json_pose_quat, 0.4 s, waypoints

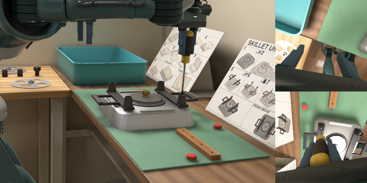R 542 -179 1042, 0 0 -100, -98 -19 0, 29. L 401 296 1011, 1 -1 -100, 0 -100 1, 80. Base. Camera -233 -1226 1241, 49 84 -25, 87 -49 6
{"right": {"position": [0.542, -0.179, 1.042], "rotation": [0.002, -0.771, 0.637, 0.000], "gripper": 0.029}, "left": {"position": [0.401, 0.296, 1.011], "rotation": [0.004, 1.000, -0.002, 0.006], "gripper": 0.080}, "base": [0.000, 0.000, 0.000]}

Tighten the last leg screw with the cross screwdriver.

{"right": {"position": [0.542, -0.177, 1.040], "rotation": [0.002, -0.977, 0.214, 0.001], "gripper": 0.000}, "base": [0.000, 0.000, -0.001]}
